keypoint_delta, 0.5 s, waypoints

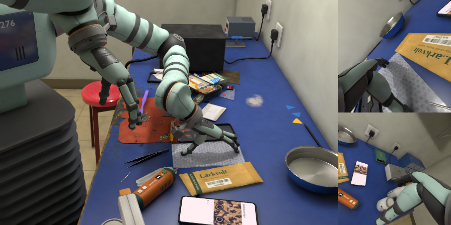R -89 304 518, 0 100 0, 69 0 -73, 81, tips 13 -10 103, 18 89 104, 3 90 105. L 110 558 716, 1 100 0, -99 1 -11, 81, tips 12 32 89, 18 -111 90, 3 -111 90. Camera 555, 0 51 86, 100 0 0

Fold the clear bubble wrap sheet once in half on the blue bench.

R501500500499500500499500500 L500500500500500501500500499t500500500i500501500m500500501
